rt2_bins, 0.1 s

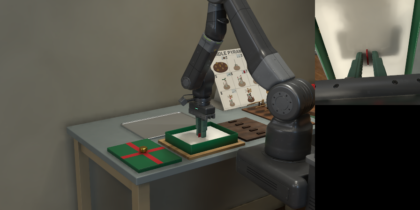R 461 86 44, 0 0 -100, 99 12 0, 19. Base. Camera -1036 982 685, 87 -41 -29, -43 -90 -1

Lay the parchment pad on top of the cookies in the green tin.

0 128 128 128 128 128 128 204 128 128 128
